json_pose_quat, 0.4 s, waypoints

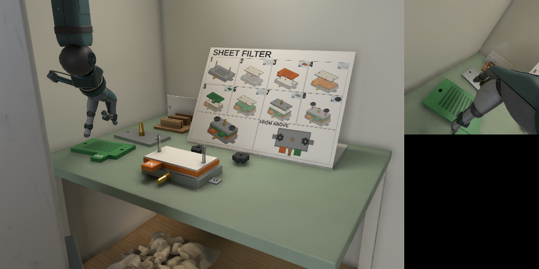R 456 -281 71, 14 11 -98, 62 -79 0, 71, tips 15 -12 123, 15 105 124, 7 43 74. Base. Camera -528 -105 361, 85 -42 -32, -45 -89 -2
{"arm": {"position": [0.456, -0.281, 0.071], "rotation": [0.029, -0.941, -0.325, -0.087], "gripper": 0.071, "thumb": [0.015, -0.012, 0.123], "index": [0.015, 0.105, 0.124], "middle": [0.007, 0.043, 0.074]}, "base": [0.000, 0.000, 0.000]}

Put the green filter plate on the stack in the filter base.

{"arm": {"position": [0.455, -0.281, 0.054], "rotation": [0.029, -0.941, -0.325, -0.086], "thumb": [0.015, -0.011, 0.124], "index": [0.015, 0.106, 0.124]}}
